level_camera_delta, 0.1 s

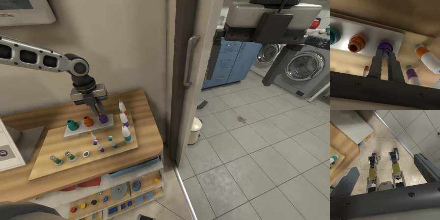R 162 134 245, 0 100 0, 98 0 -22, 110. L -284 376 372, 0 100 0, 94 0 33, 13. Base. Camera 1303, 0 70 72, 100 0 0

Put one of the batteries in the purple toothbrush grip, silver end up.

R500500500 L500501500500500500515 B500500500
